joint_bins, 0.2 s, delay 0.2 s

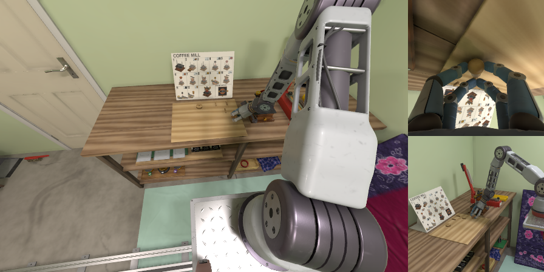R joints 19 56 109 -80 -30 -64, 792 -77 37, 46 36 -81, -62 79 0, 25, tips 18 -20 146, 18 21 146, -18 6 146, -18 -5 146. Torso joints 550. Base. Head -6 54. Camera 195 183 672, 58 -6 -81, -10 -99 0

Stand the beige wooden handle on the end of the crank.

128 122 131 123 129 134 19 128 128 128 128 128 128 128 128 128 128 128 128 128 128 128 128 128 128
